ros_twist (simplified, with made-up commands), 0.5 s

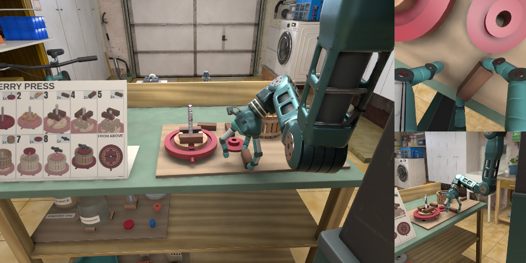R 383 16 38, 3 15 -99, -17 -97 -16, 80, tips 0 -41 151, 45 26 152, -45 26 152. Base. Camera -198 272 458, 86 -17 -47, -20 -98 0

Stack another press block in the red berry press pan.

twist: {linear: {x: 0.011, y: 0.033, z: 0.055}, angular: {x: -0.01, y: 0.00, z: 0.01}}
gripper: {position: 0.064}
thumb: {thumb_x: 0.000, thumb_y: 0.000, thumb_z: 0.000}
index: {index_x: 0.000, index_y: 0.000, index_z: 0.000}
middle: {middle_x: 0.000, middle_y: 0.000, middle_z: 0.000}
cmd_vel: {linear: {x: 0.000, y: 0.000}, angular: {z: 0.000}}
